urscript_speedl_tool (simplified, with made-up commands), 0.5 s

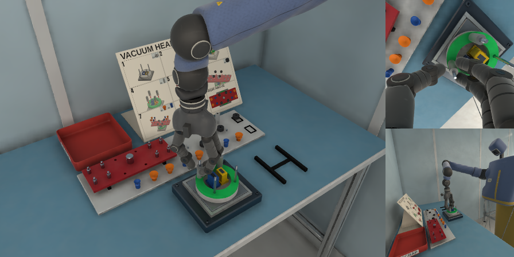R 12 639 648, 6 100 -6, 92 -8 -39, 16, tips 0 -19 177, 15 19 178, -15 20 178. Base. Camera 755, 0 63 78, 100 0 0

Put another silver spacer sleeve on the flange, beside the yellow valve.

speedl(in_tool([0.000, 0.000, 0.000, 0.00, 0.00, 0.00]), a=5)
rq_move(231)
set_thumb([0.000, 0.000, 0.000])
set_index([0.000, -0.005, 0.000])
set_middle([0.000, -0.005, 0.000])
set_base([0.000, 0.000, 0.000])
